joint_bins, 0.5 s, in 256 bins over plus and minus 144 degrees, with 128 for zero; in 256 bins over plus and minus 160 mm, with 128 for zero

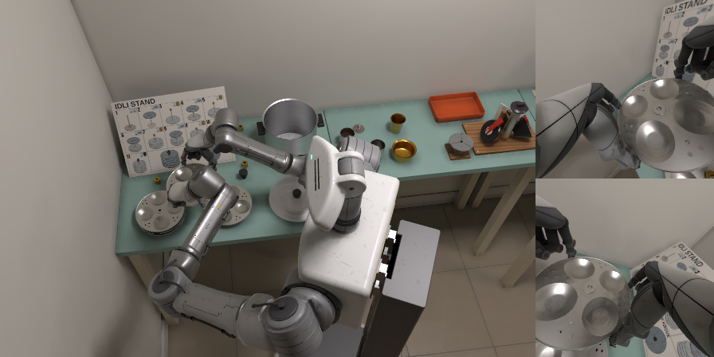R joints 18 25 -3 112 31 -87 17, 628 -313 183, -1 17 -99, 99 11 1, 64, tips 10 -3 134, 14 106 135, 7 47 76, -11 44 68. L joints 64 8 -77 91 24 -92 110, 605 -171 181, 4 -16 -99, -98 -22 -1, 65, tips 10 4 133, 14 -107 135, 7 -47 76, -11 -44 68. Torso joints 900. Base. Camera -28 572 1564, 24 -54 -81, -94 -35 -5

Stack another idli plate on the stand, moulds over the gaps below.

118 129 132 139 126 126 131 119 128 128 128 128 128 128 128 128 128 128 128 128 127 125 125 132 126 126 129 123 128 128 128 128 128 128 128 128 128 128 128 128 128 128 128 128
